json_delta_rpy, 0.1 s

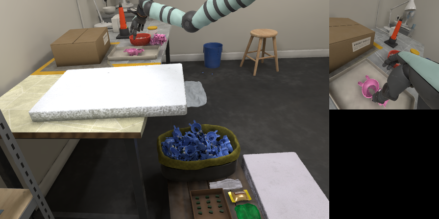R 637 -432 840, 30 10 -95, 32 -95 0, 80, tips 15 0 124, 25 94 125, 5 95 125, -11 40 66, -27 37 59. Base. Camera 281 1036 1218, 12 -84 -52, -99 -9 -7

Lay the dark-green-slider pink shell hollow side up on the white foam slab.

{"arm": {"position": {"x": 3.7, "y": 2.6, "z": -9.1}}}
